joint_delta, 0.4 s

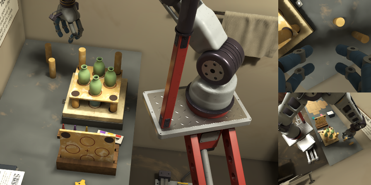R joints -42 45 86 0 49 7, 695 430 990, 0 0 -100, 81 58 0, 38, tips 19 -27 146, 18 27 147, -18 27 146, -18 -27 147. Torso joints 511. Base. Camera -679 616 2054, 66 -25 -70, -27 -96 9

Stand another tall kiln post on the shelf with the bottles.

R518652278502566476501t500500500i500500500m500500500r500500500 B500500500
